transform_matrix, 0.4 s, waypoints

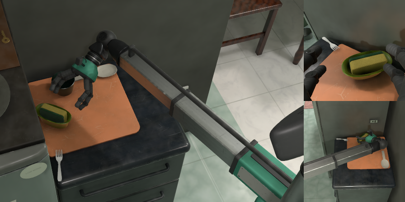R 207 944 139, -87 19 -45, 21 98 0, 100, tips 18 -58 147, 18 58 147, -18 58 147, -18 -57 146. Camera -666 344 1534, 57 19 -80, 40 -91 7
matrix: -0.439 0.212 -0.873 0.207 0.097 0.977 0.188 0.944 0.893 -0.002 -0.450 0.139; gripper: 0.100; thumb: 0.018 -0.058 0.147; index: 0.018 0.058 0.147; middle: -0.018 0.058 0.147; ring: -0.018 -0.057 0.146

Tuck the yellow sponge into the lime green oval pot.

matrix: -0.357 0.494 -0.793 0.263 0.200 0.870 0.451 0.881 0.912 0.003 -0.410 0.149; thumb: 0.018 -0.058 0.146; ring: -0.018 -0.058 0.146
